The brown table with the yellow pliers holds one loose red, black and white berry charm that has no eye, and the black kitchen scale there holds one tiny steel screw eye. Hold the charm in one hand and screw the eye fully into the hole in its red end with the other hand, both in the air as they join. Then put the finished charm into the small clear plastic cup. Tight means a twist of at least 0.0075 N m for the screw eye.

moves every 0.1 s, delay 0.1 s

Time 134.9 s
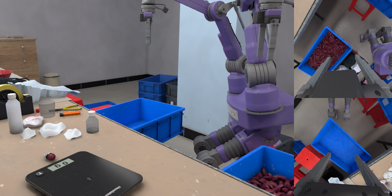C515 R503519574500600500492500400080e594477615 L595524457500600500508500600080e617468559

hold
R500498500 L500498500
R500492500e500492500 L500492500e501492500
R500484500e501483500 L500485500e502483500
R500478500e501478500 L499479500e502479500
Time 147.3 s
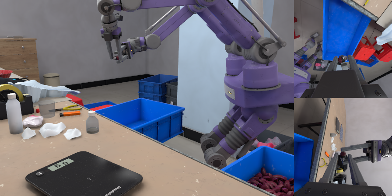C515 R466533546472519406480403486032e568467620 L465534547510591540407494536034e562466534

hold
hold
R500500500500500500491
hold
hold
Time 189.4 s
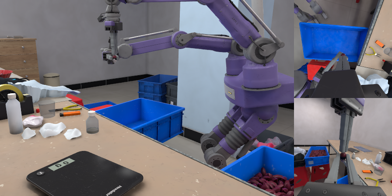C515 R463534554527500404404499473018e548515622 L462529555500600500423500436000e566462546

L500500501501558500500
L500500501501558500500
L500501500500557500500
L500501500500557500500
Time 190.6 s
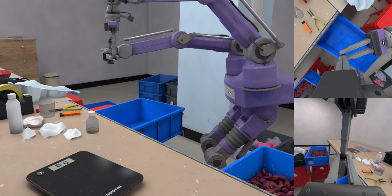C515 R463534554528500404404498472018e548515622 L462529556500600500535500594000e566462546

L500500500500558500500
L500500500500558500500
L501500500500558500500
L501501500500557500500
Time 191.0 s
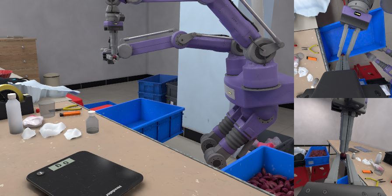C515 R463534554527500404404498473018e548515622 L462529556500600500595500532000e566462545

L500501500500557500500
L500500500500558499500
L500500500500558499500
L500501500500557500500
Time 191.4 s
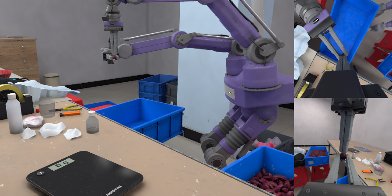C515 R463534554527500404404499473018e548515622 L462529556500600500591500458000e565463546

L500501500500557501500
L500500500500556500500
L500500500500545500500
L500501500501531500500
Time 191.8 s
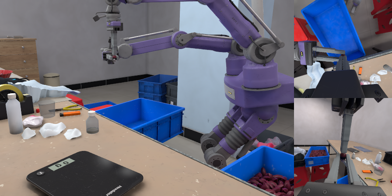C515 R463534554527500404404499473018e548515622 L463529556500600499529499404000e566462546

L500500500501516500500
L500500500500505500510
hold
hold
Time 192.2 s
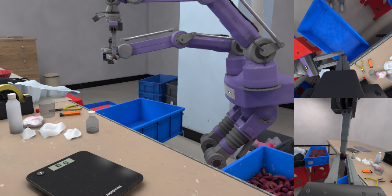C515 R463534554527500404404499473018e548515622 L462530556500600500509500400001e566462545

hold
hold
hold
L500500499499494506500
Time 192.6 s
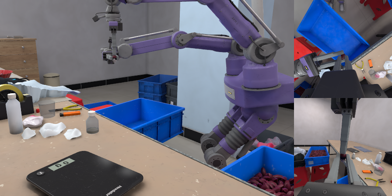C515 R463534554527500404404499473018e548515622 L462530556499600500510500401010e566462545

L499500499498488513500
L499499499496483519500
L498498499493480523500
L498498499490478525500
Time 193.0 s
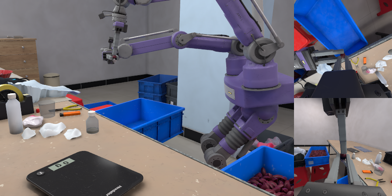C515 R463534554527500404404499473018e548515622 L462529555474596491533500405010e579452546

L498498499488478525500
L499498499489486523500
L500498500489495519500
L500499500491499513500
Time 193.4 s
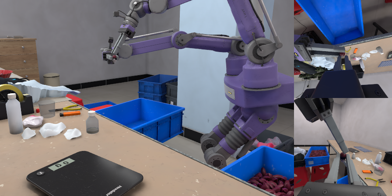C515 R463534554527500404404499473018e548515622 L461529555448579468552500415010e589447548

L500499500495500508489
L500500499498500504500
L500500500
hold
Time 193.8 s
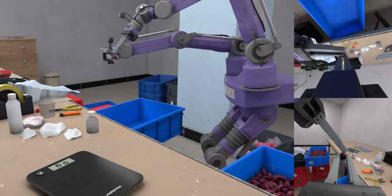C515 R463534554527500404404498473018e548515622 L461528555442573465552500414001e590446548

hold
hold
R500500500500500500515
hold
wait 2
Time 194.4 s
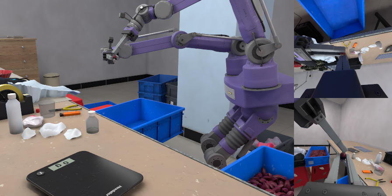C515 R463534554527500404404498473033e548515622 L462528555442573465552500414000e590446548

hold
hold
R499500503
R498501508
R497502516 L500499500
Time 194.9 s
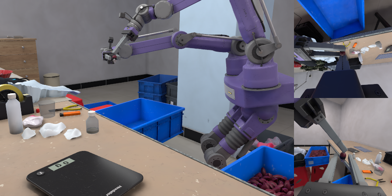C515 R463534555527500404404498473033e548516623 L462528555442573465552500415000e590446548

R498503526 L499496500
R501503533 L497494497
R507501535 L493493492500501500500
R510501531 L486495484500502499500
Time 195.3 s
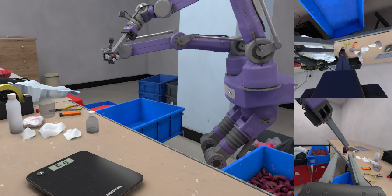C515 R463535567527500404404498473033e548513629 L460527554442573465552500414000e590446547

R509501522 L478498476500503498500
R505500512 L472501470501503498500
R502500505 L469504466501504498500
L467507464501504498500
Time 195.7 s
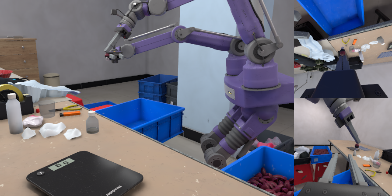C515 R466535575527500404404498473033e549507631 L450526543443575468548499412000e583450545

L467509464501504499500
L468511465501504500500
L468512465500504500500
L468514465500503500500
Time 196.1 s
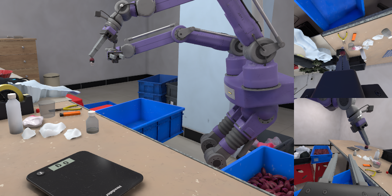C515 R466535575527500404404498473033e549507631 L436530527442577473543500409000e571458541

L468517466500503501500
L468519466500503502500
L469520466500503502500
L470521467500503502500
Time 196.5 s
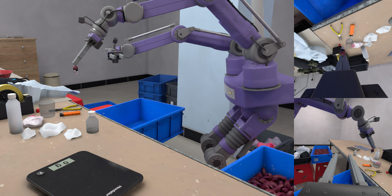C515 R466535575527500404404498473033e549507631 L421538512440576475538500408000e558471535

L470522468499502502500
L472523470499502502500
L474524473499502502500
L478523479499501502500
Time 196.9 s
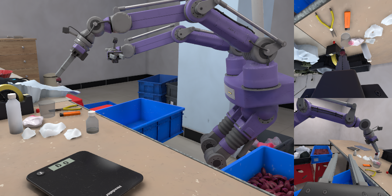C515 R466535575527500404404498473033e549507631 L408548498438575477535500406000e548490528

L483519485499501502500
L489514491
L494510496
L497506499
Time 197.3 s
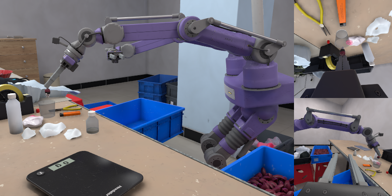C515 R466535575527500404404498473033e549507631 L402556492436573477534500406000e544504526

hold
hold
hold
L500505500
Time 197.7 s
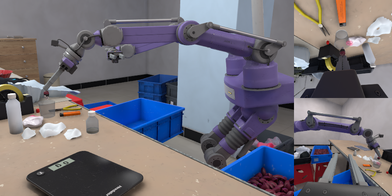C515 R466535575527500404404498473033e549507631 L401557492436573477534500406000e543505526

L500512500
L500519500
L500523500
L499524500
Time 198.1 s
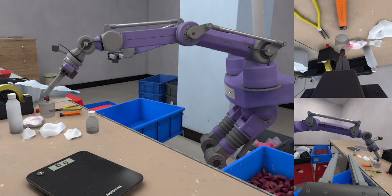C515 R466535575527500404404498473033e549507631 L401564492436573477534500406000e543507526

L499522500
L500517500
L500512499
L500508500
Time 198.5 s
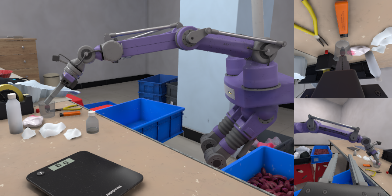C515 R466535575527500404404498473033e549507631 L401572492436573477534500406000e542511525

L500505500
L500503500
hold
hold
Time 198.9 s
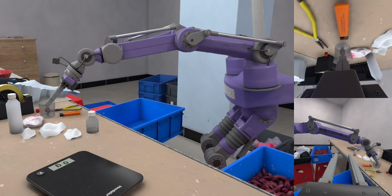C515 R466535575527500404404498473033e549507631 L401574492436573477534500406000e542512525

L500500500500500500510
L500500500500500500508
hold
hold
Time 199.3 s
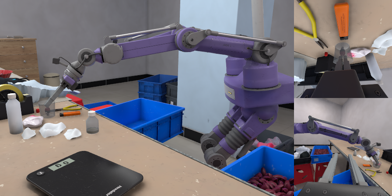C515 R466535575527500404404498473033e549507631 L401574492436573477534500406006e542512525

hold
L501497500
L502493501
L503488501
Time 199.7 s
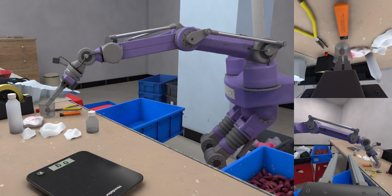C515 R466535575527500404404498473033e549507631 L401572492436573477534500406006e542510525

L505483502500500500510
L509480504
L515478506500500500519
L522477508
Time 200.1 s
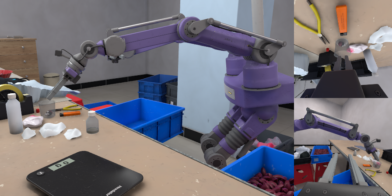C515 R466535575527500404404499473033e549507631 L405564494436573477534500406025e546496527

L528477510500500500505
L530477511
L529479511
L522484508
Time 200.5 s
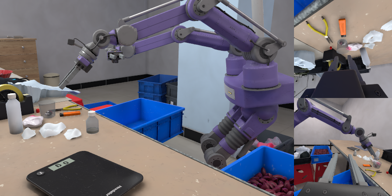C515 R466535575528500404404498472033e549507631 L418554498435573477534500406030e555476530

L514490505
L506496502
hold
L500500500
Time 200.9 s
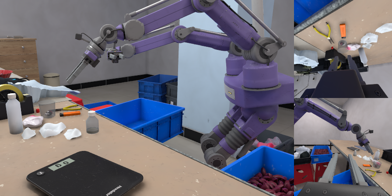C515 R466535575527500404404498473033e549507631 L422551500436573477534500406030e558471531

hold
hold
hold
hold
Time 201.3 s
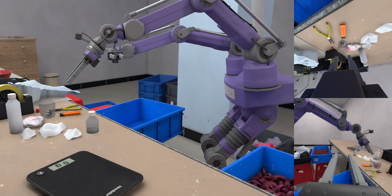C515 R466535575527500404404498473033e549507631 L422551500436573477534500406030e558471531

hold
hold
hold
hold
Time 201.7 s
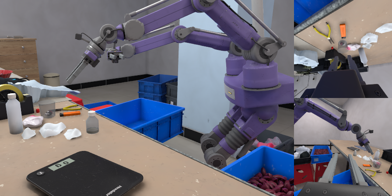C515 R466535575527500404404498473033e549507631 L422551500436573477534500406030e558471531

done
